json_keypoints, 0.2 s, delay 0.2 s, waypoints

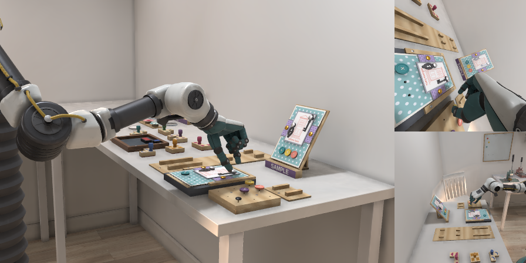R 545 -476 74, 25 -30 -92, 94 31 15, 19, tips 15 23 124, 15 70 126, 6 43 74, -10 40 66, -22 39 59. Base. Camera -247 -1261 379, 64 74 -20, 76 -65 1
{"arm": {"points": [514.8, -440.5, 184.8, 526.5, -482.5, 71.4, 563.1, -470.4, 77.4], "thumb": [14.6, 22.7, 124.5], "index": [15.5, 70.2, 125.6], "middle": [6.4, 43.4, 74.0], "ring": [-9.8, 40.0, 65.8], "little": [-21.5, 39.2, 59.1]}, "base": [0.0, 0.0, 0.000]}

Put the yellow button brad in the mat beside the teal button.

{"arm": {"points": [541.6, -463.7, 180.5, 540.1, -516.8, 71.2, 577.4, -504.9, 71.9], "thumb": [14.8, 22.6, 124.5], "index": [15.4, 70.9, 125.6], "middle": [6.3, 43.5, 74.2], "ring": [-9.9, 39.9, 65.5], "little": [-20.6, 39.2, 58.9]}, "base": [0.7, -0.3, 0.000]}
